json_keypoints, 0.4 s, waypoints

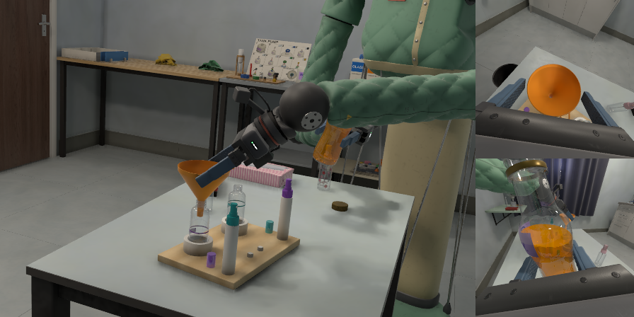R 648 95 205, 98 15 -13, 18 -94 27, 58. L 1040 86 176, 45 -61 -65, -81 -59 0, 110. Base. Camera 1727 756 449, -73 -64 -25, -67 73 9
{"right": {"points": [530.9, 76.5, 220.3, 641.4, 131.3, 194.1, 655.5, 58.1, 215.3]}, "left": {"points": [986.0, 159.9, 253.7, 987.6, 47.8, 176.0, 1092.5, 124.6, 176.0]}, "base": [0.0, 0.0, 0.000]}

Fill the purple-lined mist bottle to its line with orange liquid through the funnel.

{"right": {"points": [621.6, 74.9, 242.6, 736.8, 114.4, 211.9, 744.2, 47.7, 242.8]}, "left": {"points": [949.9, 209.3, 261.5, 949.6, 100.2, 179.6, 1054.4, 177.1, 179.9]}, "base": [0.1, 0.0, 0.000]}
